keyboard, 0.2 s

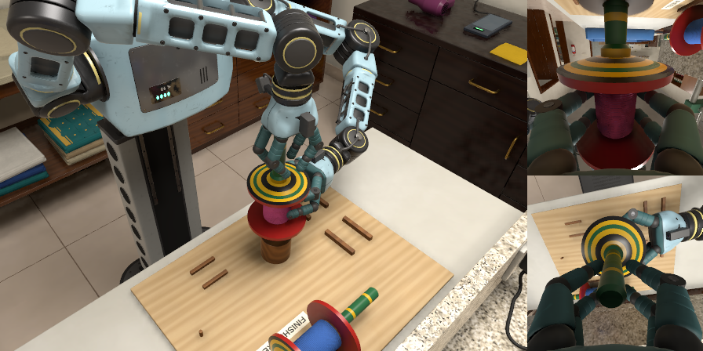R 43 489 559, 0 100 1, 85 0 53, 26, tips 19 -22 131, 19 21 131, -19 15 129, -19 -15 129. L 34 598 581, -69 0 -72, 72 0 -69, 47, tips 19 32 131, 19 -31 131, -19 -31 131, -19 32 131. Base. Camera 769, 0 68 73, 100 -1 0

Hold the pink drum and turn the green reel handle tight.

R> d5 f1 w5 i1 q23 z5 middle 0 2 0 ring 0 -2 0 L> x15
